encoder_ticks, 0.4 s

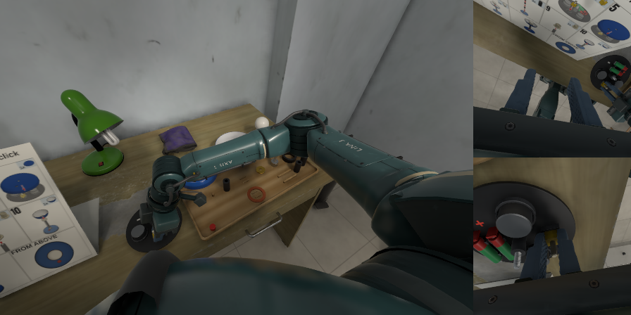R joints 74 14 -96 100 -103 61 -11, 363 89 29, -5 39 -92, -99 -13 0, 15. L joints 106 72 -78 108 104 -113 62, 380 359 302, 1 0 -100, 39 -92 0, 42. Torso joints 322. Base. Head -22 45. Camera 102 -31 503, 66 -26 -70, -37 -93 0
2889,2211,956,3185,877,2738,1921,15,3256,2871,1157,3280,3228,759,2754,42,322,0,0,2048,1800,2559

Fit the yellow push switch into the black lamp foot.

2888,2205,950,3181,874,2744,1927,0,3257,2869,1157,3276,3228,756,2753,42,321,0,0,2048,1801,2559
